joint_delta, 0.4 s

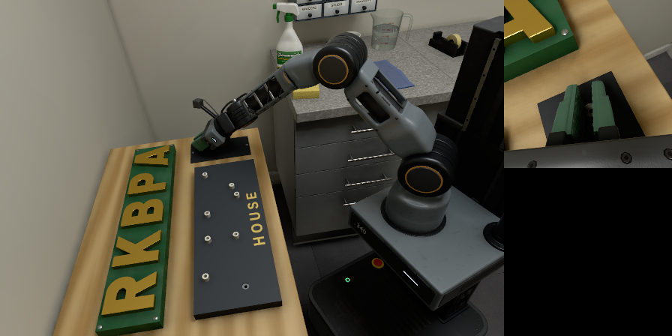R joints 57 39 93 -78 -17 -115, 457 -507 880, 65 -47 -59, -59 -81 0, 12. Torso joints 406. Base. Camera 654 380 1523, -29 -70 -65, -89 45 -9

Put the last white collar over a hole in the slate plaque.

R499480499435504569488 B500500500
